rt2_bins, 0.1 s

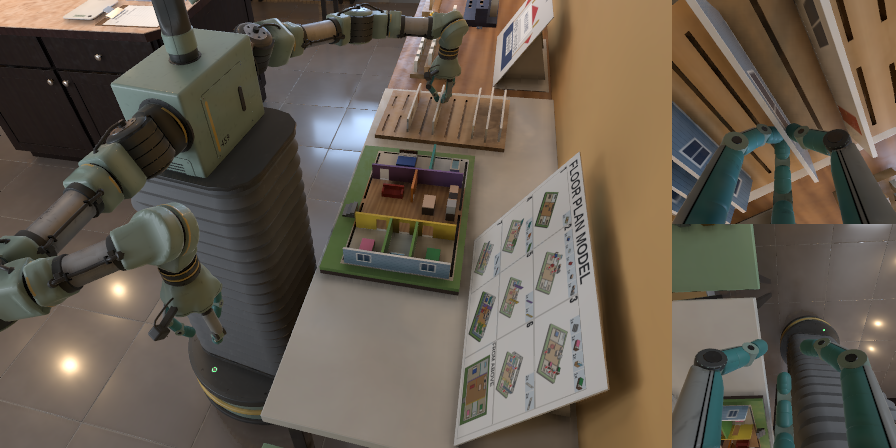R 280 -431 210, 0 0 -100, -91 42 0, 44, tips 0 -30 147, 26 15 147, -26 15 147. L 439 657 62, -6 0 -100, -99 -9 6, 1, tips 0 11 145, 5 -5 143, -5 -5 143. Base. Camera 726 -774 928, -32 64 -70, 92 38 -8

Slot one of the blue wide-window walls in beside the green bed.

0 128 128 128 128 128 128 177 128 128 128 128 128 128 128 128 128 128 128 134 128 128 128 219 128 128 128 128 128 128 128 128 128 128 128 128
